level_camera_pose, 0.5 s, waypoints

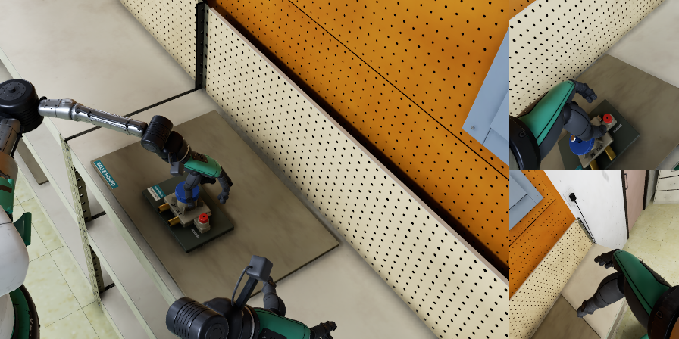R 136 827 471, 29 56 78, 82 28 -51, 96, tips 15 -12 123, 21 106 124, 4 106 125, -13 107 122, -28 104 102. L -18 1134 917, 4 98 -20, -95 -2 -32, 58, tips 15 -10 124, 22 -84 126, 7 -83 126, -10 -40 62, -21 -39 56. Base. Camera 1261, 6 74 67, 100 -8 0
R534707368529556578582528449096t500500500i500500500m500500500r500500500l500500500 L496784479504598480405498468058t500500500i500500500m500500500r500500500l500500500 B500500500

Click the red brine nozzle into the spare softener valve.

L500776495545573448426499433060t500501500i501500500m500499500r500499503l500500503
